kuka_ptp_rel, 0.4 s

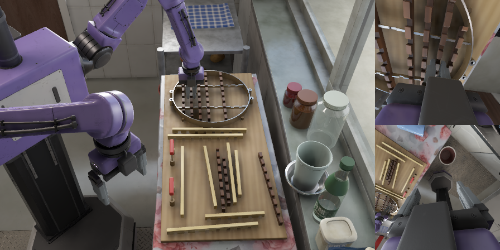R joints 132 6 62 60 98 115 -173, 538 -17 391, 0 0 -100, 0 -100 0, 94. L joints 160 36 -61 121 9 -20 -111, 193 573 45, -1 1 -100, -71 -70 0, 14. Torso joints 768. Base. Camera 971 -264 1074, -48 50 -73, 73 68 -1

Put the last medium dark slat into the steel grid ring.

R: PTP_REL {A1 -0.05, A2 -0.01, A3 -0.02, A4 -0.06, A5 -0.01, A6 0.00, A7 -0.05}
L: PTP_REL {A1 0.96, A2 -1.42, A3 -0.67, A4 0.57, A5 0.25, A6 -1.22, A7 0.30}
